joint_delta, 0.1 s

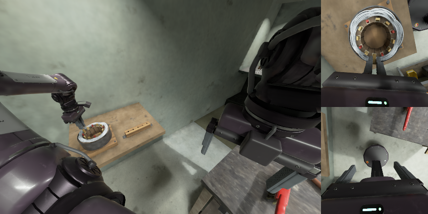R joints 163 15 -108 111 -62 66 -168, 308 4 377, 0 0 -100, 0 -100 0, 110. L joints 20 127 -60 85 -56 37 23, 202 701 146, 0 0 -100, -75 -66 0, 10. Torso joints 692. Base. Camera 123 57 601, 65 50 -57, 61 -79 0

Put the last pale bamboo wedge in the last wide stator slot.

L506482485501514481507490 B500500500
